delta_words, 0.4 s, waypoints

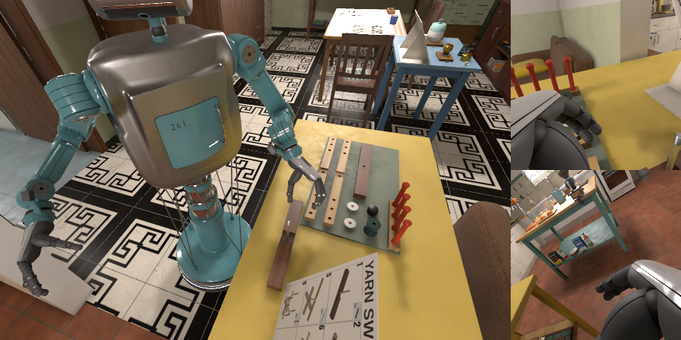R -506 570 269, 85 35 -41, -51 30 -81, 96, tips 15 -12 123, 21 106 124, 4 106 125. L 119 585 470, -19 82 -55, -94 1 34, 58, tips 15 -10 125, 21 -83 125, 4 -83 125. Base. Camera 678, -3 69 72, 100 4 0

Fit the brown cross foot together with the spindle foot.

R right 0 L right 105 up 24 away 98 tipaway 4 cw 1 tipright 1 open 4t500501500i500499500m500498500 B500500500
